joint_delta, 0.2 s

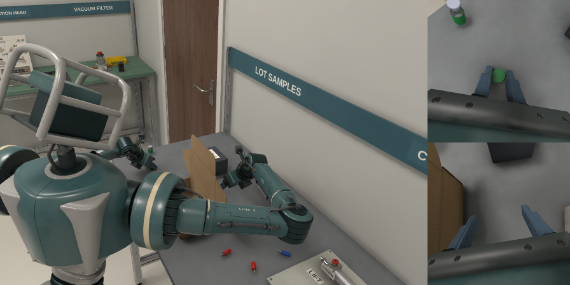R joints 59 71 -65 103 -86 53 -25, 505 -285 82, 39 46 -79, 77 -64 0, 80. L joints 51 23 -56 83 -147 64 30, 627 89 16, 60 -20 -78, -32 -95 0, 25. Torso joints 403. Base. Camera -527 -482 864, 84 21 -50, 26 -97 2

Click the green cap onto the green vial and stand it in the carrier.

R501499500499500501500500 L498498499495500497499475 B500500500
